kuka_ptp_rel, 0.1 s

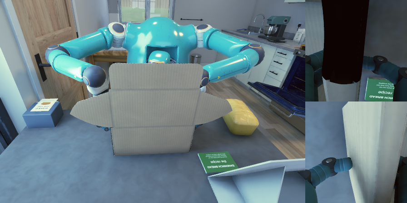R joints 64 64 -52 100 88 -81 -43, 469 -221 65, -1 23 -97, 0 97 23, 7, tips 0 -13 127, 12 11 129, -12 11 129. L joints 88 42 -78 94 86 -78 -20, 472 66 53, 1 -6 -100, -1 100 -6, 4, tips 0 10 128, 12 -11 130, -12 -11 130. Torso joints 474. Base. Camera 988 -137 498, -86 10 -50, 9 100 4

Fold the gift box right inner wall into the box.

R: PTP_REL {A1 1.39, A2 -1.16, A3 -1.61, A4 0.08, A5 -2.34, A6 -1.97, A7 2.01}
R: GRIP(0.0)
R: SET_middle({middle_x 0.0, middle_y -1.3, middle_z 0.2})
L: PTP_REL {A1 0.02, A2 -0.05, A3 0.00, A4 -0.11, A5 0.02, A6 -0.01, A7 -0.06}
L: GRIP(0.0)
